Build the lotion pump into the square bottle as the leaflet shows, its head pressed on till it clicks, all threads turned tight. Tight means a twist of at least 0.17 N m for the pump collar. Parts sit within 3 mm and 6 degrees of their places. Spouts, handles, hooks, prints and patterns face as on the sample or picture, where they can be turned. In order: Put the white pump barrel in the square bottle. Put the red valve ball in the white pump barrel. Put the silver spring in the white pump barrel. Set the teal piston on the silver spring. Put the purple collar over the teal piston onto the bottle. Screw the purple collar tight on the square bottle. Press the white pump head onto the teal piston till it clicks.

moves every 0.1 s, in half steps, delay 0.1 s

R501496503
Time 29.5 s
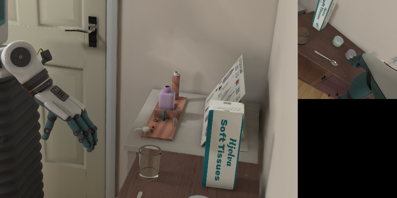C524 R462640509500600500597500478096t515488623i521606624m504606625r487607622l472604602e359605504

Rm500498500
Ri498500500m500481499r500489501l500498501
Ri496500500m500456485r500458494l502476507
Ri495500500m502445462r502437467l506446496
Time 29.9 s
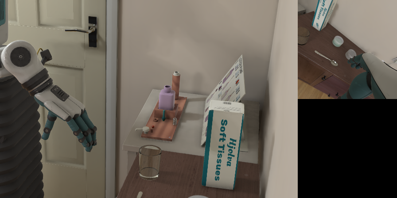C524 R462640509500600500598500478096t515488623i520606624m504594625r487600622l472602603e359604503

Rm502458456r503449447l507439468
Ri498500500m502482469r502476456l505461455
Rr501496479l501489465
Rm500499494l500501483
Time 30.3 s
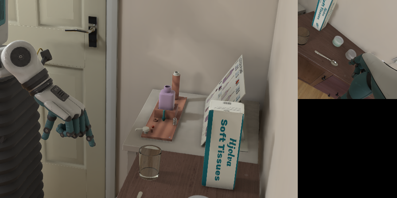C524 R462640509500600500597500478071t515488623i516604624m506544580r490540572l479538570e359604503

Rm500500495r500500498
Rr500501496l501500497 B500501503
B501503512
Rr500500498 B503506524
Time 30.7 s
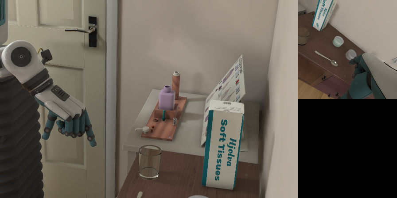C524 R463640511500600500598500479072t515488623i516605624m506544574r490540567l479539560e360604504

Rr500500499 B504509536
B505513546
B505515557
B506517565
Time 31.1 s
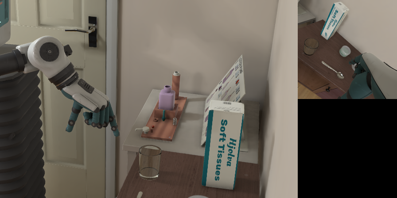C524 R478640524500600500599500489072t515488623i516605624m506544574r490540566l479539560e373604506

R502498504 B506519572
B507521576
B507521580
B507522581
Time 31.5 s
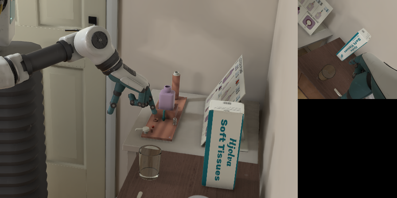C524 R504640562500600500599500514072t515488623i516605624m506544574r490540566l479539560e410605520

B507521580
B507521578
B506520575
B506518567
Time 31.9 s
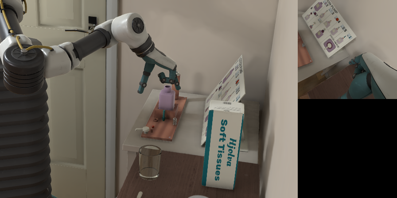C524 R520640601500600500593500536072t515488623i516605624m506544574r490540566l479539560e438605539

B506516560
B505513551
B504510540
B503507528
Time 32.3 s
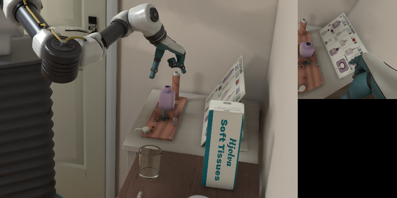C524 R526640630500600500587500550072t515488623i516605624m506544574r490540566l479539560e454605555

B501505516
hold
hold
hold
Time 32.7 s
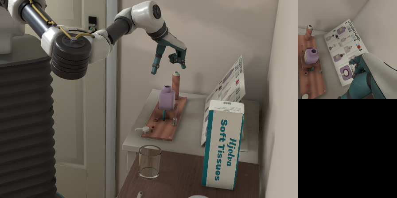C524 R526640635500600500585500552072t515488623i516605624m506544574r490540566l479539560e456605558

hold
hold
hold
E495500
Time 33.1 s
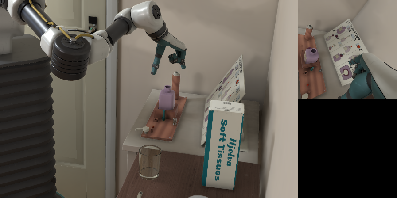C524 R526640635500600500585500552072t515488623i516605624m506544574r490540566l479539560e456605558

E478498
E448495
E414492
E383489
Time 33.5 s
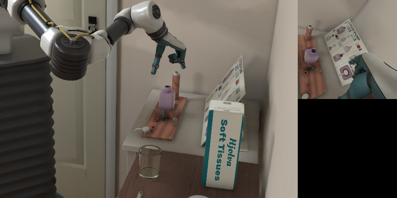C524 R526640635500600500585500552072t515488623i516605624m506544574r490540566l479539560e456605558

E360487
E349485
E350485
E363487
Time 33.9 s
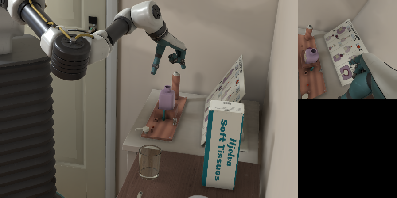C524 R526640635500600500585500552072t515488623i516605624m506544574r490540566l479539560e456605558

E388489
E422493
hold
hold
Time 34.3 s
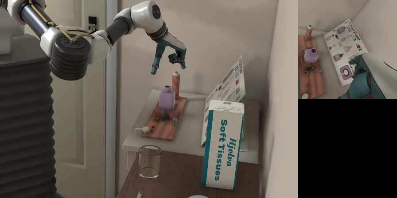C524 R526640635500600500585500552072t515488623i516605624m506544574r490540566l479539560e456605558

hold
hold
hold
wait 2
B500500504
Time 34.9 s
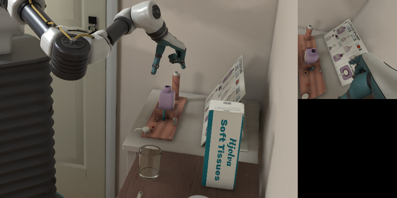C524 R526640635500600500585500552072t515488623i516605624m506544574r490540566l479539560e456605558

B500500516
B500500531
B500500537
B500500529
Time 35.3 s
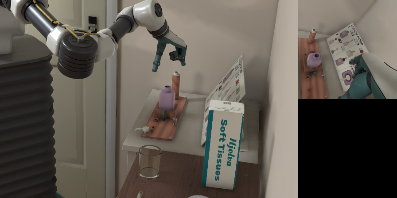C524 R527640643500600500582500557072t515488623i516605624m506544574r490540566l479539560e460605562

B500500514
hold
hold
R501500510500498500500t500508502i500493502 B500500500
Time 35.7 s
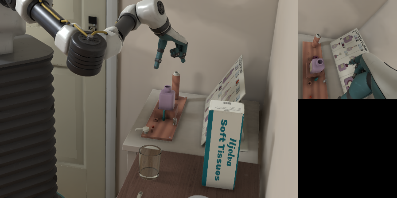C524 R528640649500600500580500560072t515488623i516605624m506544574r490540566l479539560e465605566

R503506523500496500500t500512501i500489501
R504510537500494500500t500511501i500488501
R507512545498492500500t500510498i500488495
R509518558500488500500t500510493i500488488
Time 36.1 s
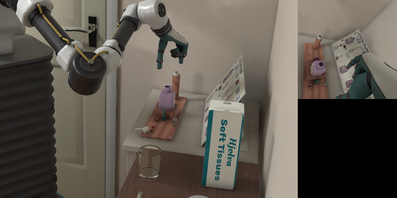C524 R529642655500600500578500563051t515501624i516591625m506544574r490540566l479539560e465630584

R510522566500486500500t500512486i500487483
R511526578500484498500t501511484i501490487
R513530592498482498500t501511488i501490493
R516534601498480500500t500509495i500497499
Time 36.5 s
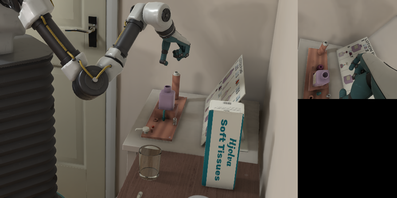C524 R532648670500600500570500571028t516516608i516575608m506544574r490540566l479539560e463645614

R516534603500480500500t500506498i501496499m500500499r500500499l500500499
R516534601500480498500i500497500m501500500
R516534599500480498500t501502500i501496500
R516534601500480498500
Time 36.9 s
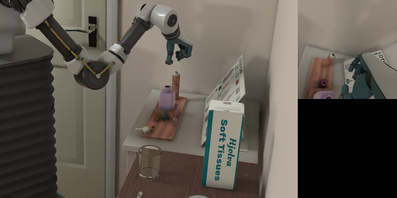C524 R535655688499600500560501580020t516522606i517571607m506544574r490540566l479539559e462647634

R516534599500480498500t500502500i500499500m499500500
R514536596500480498500t500506498i501494498m499500499
R514538586500484498500t500502500i499500500m499500500r500500501
R508540563502490498500t501505498i501494498m500500499r500500499
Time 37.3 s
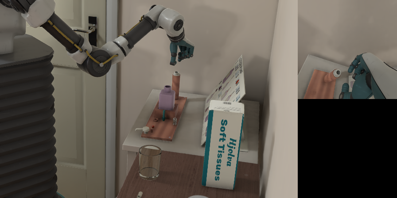C524 R539664710500600499547501588013t517526606i518566607m506544574r490540566l479539559e462640656

R505536539502494498500t500498501i499503501m500500501r500500501
R502522514
R500506504r500500501l500500501
hold
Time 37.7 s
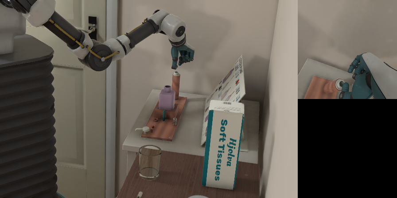C524 R540669715500600500545500589016t517525606i517569608m506544574r490540566l479539559e462639659

hold
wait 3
R496494500
R496492500
hold
